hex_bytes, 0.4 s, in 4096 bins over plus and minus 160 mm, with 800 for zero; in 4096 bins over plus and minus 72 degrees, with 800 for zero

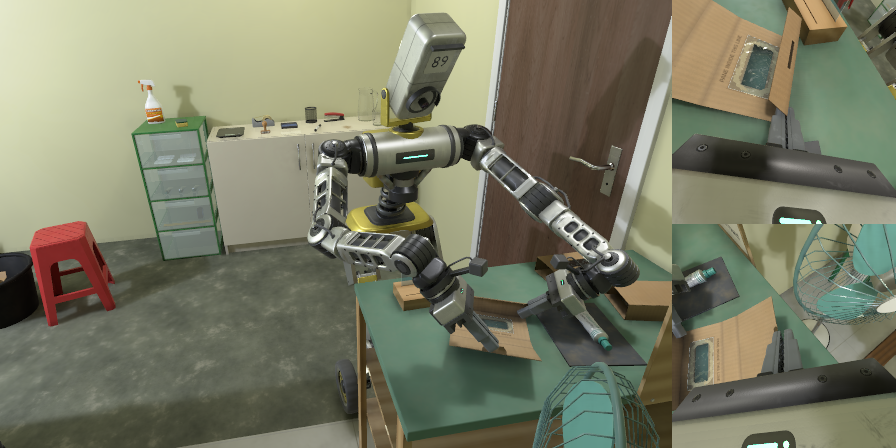R 256 535 595, 64 70 -31, -31 -12 -94, 4. L 404 619 784, -71 67 22, 30 0 95, 1. Base. Camera 638, -2 44 90, 100 4 0

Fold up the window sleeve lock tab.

80780E7F8800800800F01800800800800800800FFF800800800
